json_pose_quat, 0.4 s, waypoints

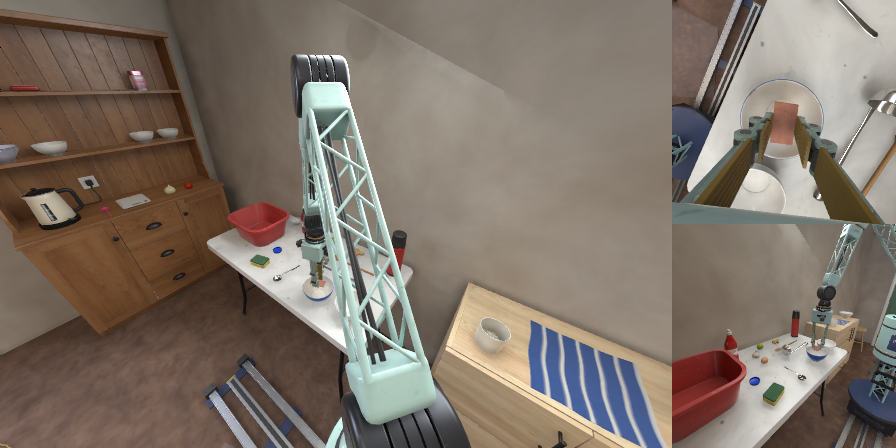R 573 -413 852, 1 0 -100, 34 -94 1, 37. Base. Camera 35 139 1633, 52 -67 -53, -79 -61 0
{"arm": {"position": [0.573, -0.413, 0.852], "rotation": [0.003, 0.985, 0.172, 0.007], "gripper": 0.037}, "base": [0.000, 0.000, 0.000]}

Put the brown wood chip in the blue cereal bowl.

{"arm": {"position": [0.570, -0.411, 0.847], "rotation": [-0.001, 0.986, 0.166, -0.001], "gripper": 0.027}}
